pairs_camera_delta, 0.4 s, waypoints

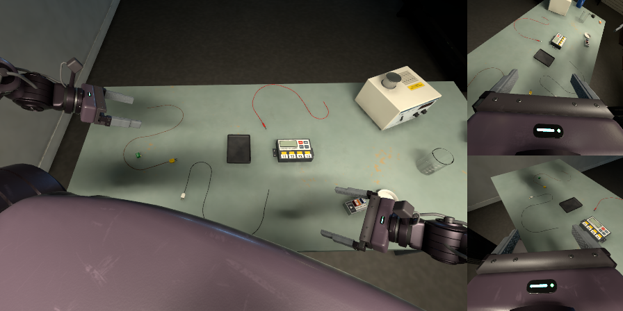R 252 141 576, -73 -10 68, 45 -81 37, 110. L -285 -125 642, 76 7 64, 44 68 -59, 110. Base. Camera 1639, 0 -49 -87

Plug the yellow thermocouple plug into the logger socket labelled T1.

R: position x=+0 y=-1 z=+1 | L: position x=+0 y=-1 z=+1 | base forward=-13 left=+34 turn_left=-12.6
